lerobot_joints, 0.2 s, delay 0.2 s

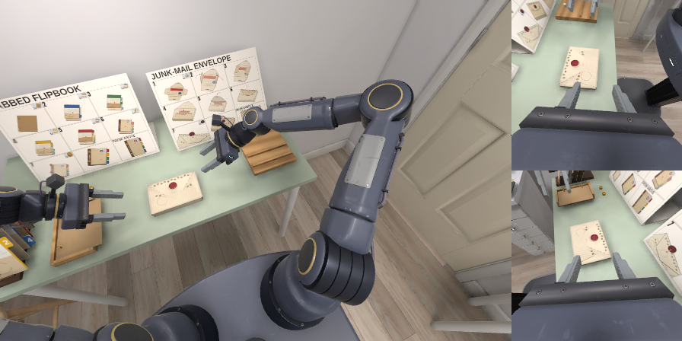R joints 37 52 51 102 -12 31 107, 505 -46 128, 15 78 -61, 98 -20 0, 60. L joints 35 33 13 97 24 65 54, 444 223 127, 0 -78 -63, -100 0 0, 60. Torso joints 500. Base. Camera 39 -28 702, 52 -22 -82, -39 -92 0
{"right_j1.pos": 37.2, "right_j2.pos": 51.5, "right_j3.pos": 51.2, "right_j4.pos": 102.1, "right_j5.pos": -11.6, "right_j6.pos": 30.8, "right_j7.pos": 106.5, "right_grip.pos": 55, "left_j1.pos": 34.8, "left_j2.pos": 33.4, "left_j3.pos": 13.4, "left_j4.pos": 97.5, "left_j5.pos": 23.7, "left_j6.pos": 64.5, "left_j7.pos": 53.9, "left_grip.pos": 55, "t1.pos": 499.8, "forward.pos": 0.0, "left.pos": 0.0, "turn_left.pos": 0.0}

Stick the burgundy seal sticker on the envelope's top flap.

{"right_j1.pos": 38.0, "right_j2.pos": 51.2, "right_j3.pos": 51.6, "right_j4.pos": 102.0, "right_j5.pos": -11.3, "right_j6.pos": 31.9, "right_j7.pos": 105.9, "right_grip.pos": 55, "left_j1.pos": 35.2, "left_j2.pos": 33.7, "left_j3.pos": 13.2, "left_j4.pos": 96.3, "left_j5.pos": 23.6, "left_j6.pos": 66.4, "left_j7.pos": 54.2, "left_grip.pos": 55, "t1.pos": 499.8, "forward.pos": 0.0, "left.pos": 0.0, "turn_left.pos": 0.0}
